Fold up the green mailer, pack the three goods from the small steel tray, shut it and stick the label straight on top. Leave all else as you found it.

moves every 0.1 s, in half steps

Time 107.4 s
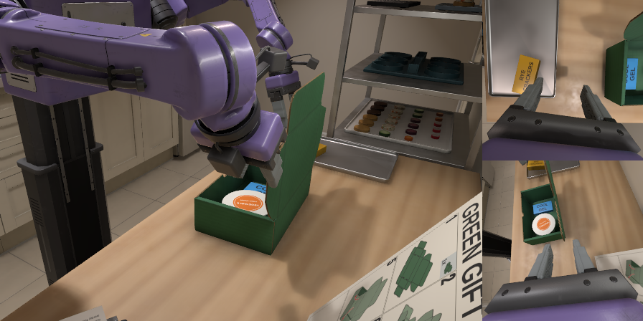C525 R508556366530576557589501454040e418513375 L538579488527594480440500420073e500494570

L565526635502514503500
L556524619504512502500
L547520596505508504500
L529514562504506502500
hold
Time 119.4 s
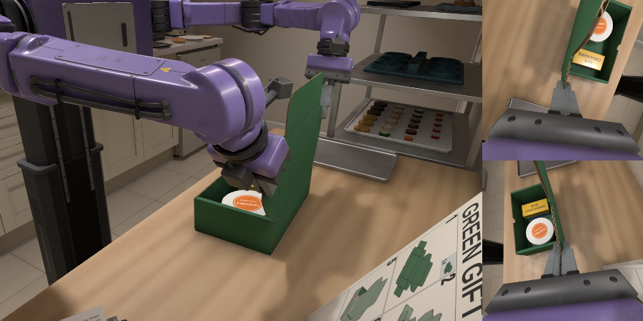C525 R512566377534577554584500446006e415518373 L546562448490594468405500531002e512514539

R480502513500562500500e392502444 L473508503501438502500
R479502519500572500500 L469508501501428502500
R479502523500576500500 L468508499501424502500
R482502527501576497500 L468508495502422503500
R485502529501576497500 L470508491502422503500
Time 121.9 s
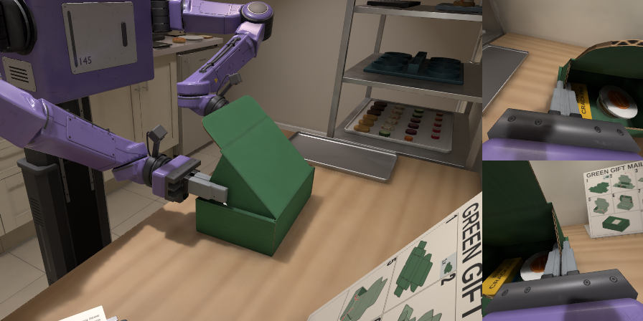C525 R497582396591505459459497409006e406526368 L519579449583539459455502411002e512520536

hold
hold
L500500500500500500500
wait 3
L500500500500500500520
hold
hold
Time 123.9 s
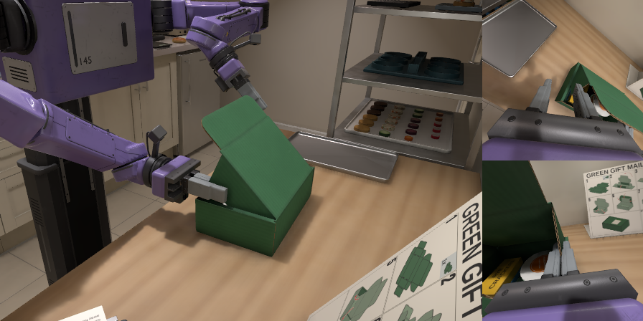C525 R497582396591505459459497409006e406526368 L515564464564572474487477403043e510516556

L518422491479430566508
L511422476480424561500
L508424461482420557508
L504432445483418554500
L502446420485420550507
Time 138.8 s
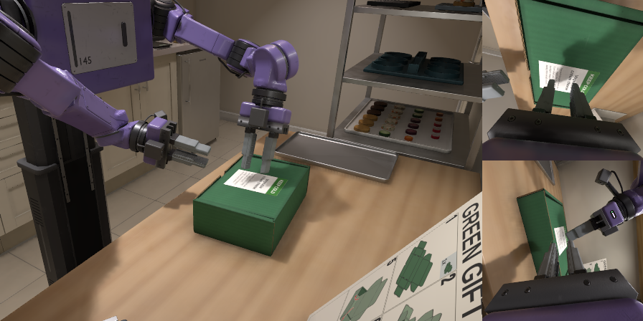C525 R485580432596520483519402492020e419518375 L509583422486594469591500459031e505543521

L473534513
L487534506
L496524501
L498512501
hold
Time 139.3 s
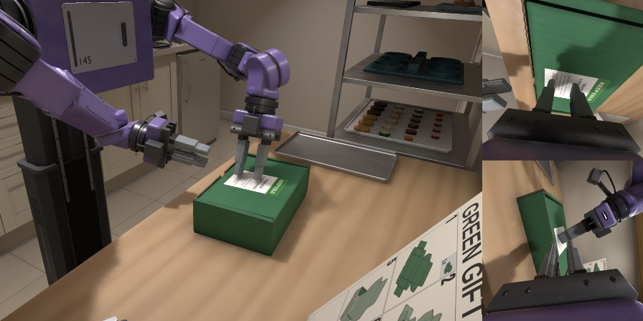C525 R485580432596520483519402492020e419518375 L507587423486594468591499459032e504546523

hold
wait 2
L501480504501498502500
L502452513
L515426548498496501500e517478544
L525418589497492499500
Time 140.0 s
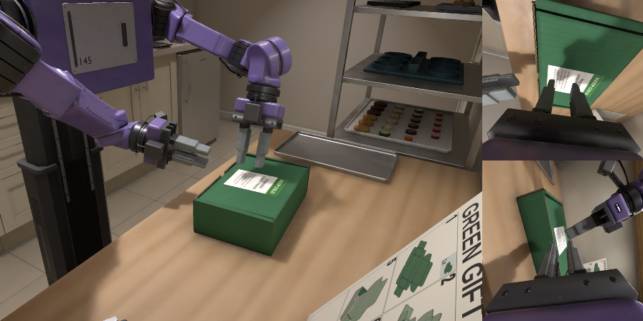C525 R485581431596520483519402491020e419518375 L507581425486594468591500460031e506544525

L534424624494490499500
L538434638494488499500
L535446626496490498500
L526458602497492499500
L516474564
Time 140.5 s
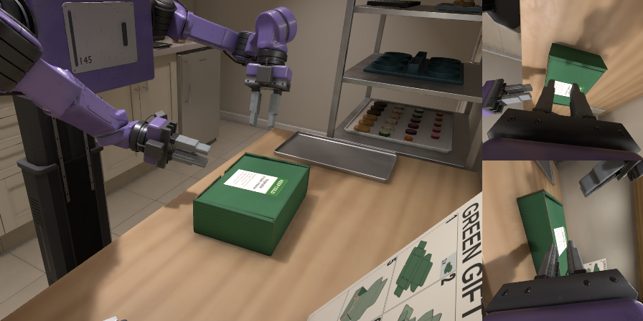C525 R485580432596520483519402492020e419518375 L514568450490593464594497467031e508541549

hold
hold
hold
hold
hold
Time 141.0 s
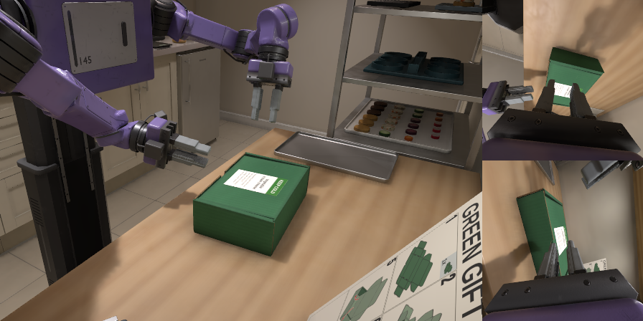C525 R485580432596520483519402491020e419518375 L515567454490593463594497467031e507540553

hold
hold
hold
hold
hold
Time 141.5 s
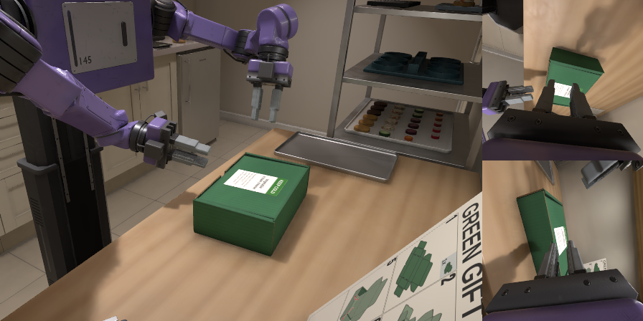C525 R485580432596520483519402492020e419518375 L515567454490593464594497467031e507540553

done
